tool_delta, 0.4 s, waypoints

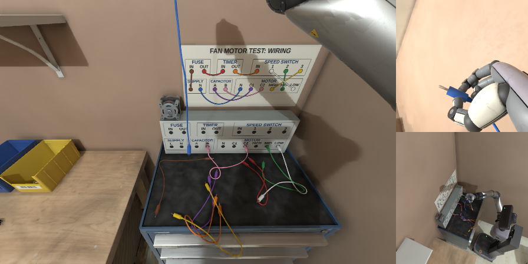R -50 -139 297, -97 -23 -5, 9 -55 83, 1, tips 13 29 90, 16 47 91, 5 38 53, -8 36 47. Base. Head 6 38. Camera 1529, 0 61 79, 100 0 0

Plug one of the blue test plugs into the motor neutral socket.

R503501488500500500499t502512494i503487492m500500500r500500501 B500504503 E500500
